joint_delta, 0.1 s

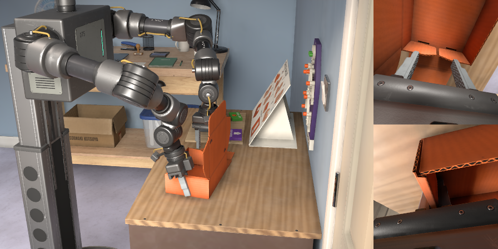R joints 84 18 -124 100 -53 -29 -9, 514 -160 17, 30 -1 -95, 2 100 0, 9. L joints 89 5 -115 82 -65 3 75, 529 67 84, 0 0 -100, -100 5 0, 67. Torso joints 816. Base. Camera 902 -1486 785, -26 90 -36, 96 27 -2

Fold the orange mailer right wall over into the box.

R500501500497504506488498 L503530499533502489493460 B500500500
